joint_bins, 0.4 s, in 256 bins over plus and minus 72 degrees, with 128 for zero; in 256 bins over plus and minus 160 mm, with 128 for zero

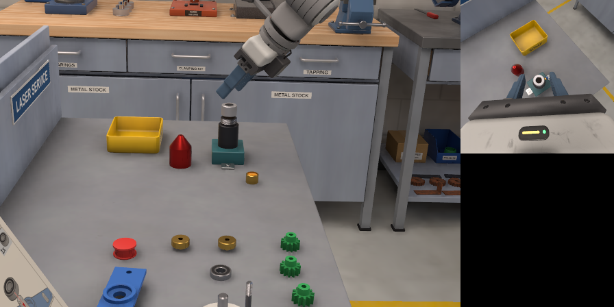R joints 23 31 106 -69 20 -88, 623 -311 142, 38 -51 -77, -79 -61 1, 50. Torso joints 525. Camera 1102 703 453, -40 -84 -37, -91 42 4

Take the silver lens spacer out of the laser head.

128 128 128 127 128 130 116 128
